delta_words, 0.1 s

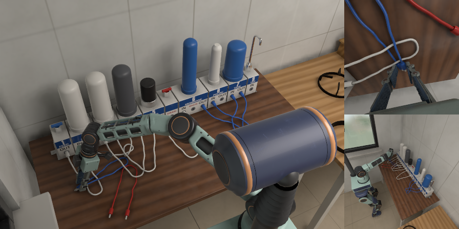R -383 1261 776, -31 94 -17, 49 0 -87, 29. Base. Camera 1298, -1 74 68, 100 1 0

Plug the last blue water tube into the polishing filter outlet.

R down 4
